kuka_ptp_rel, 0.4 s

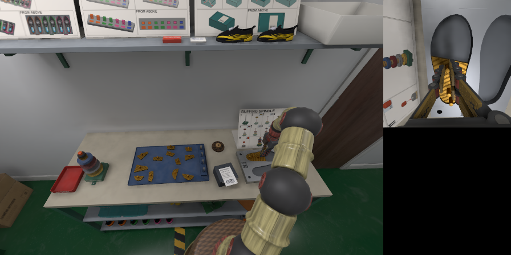R joints 47 42 24 72 0 43 -129, 497 -502 52, 0 0 -100, -99 15 0, 10. Torso joints 257. Base. Camera 54 161 951, 67 -21 -72, -30 -95 0

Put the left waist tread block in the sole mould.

PTP_REL {A1 -0.01, A2 -0.47, A3 -0.06, A4 0.26, A5 0.00, A6 0.26, A7 0.01}
GRIP(20.9)
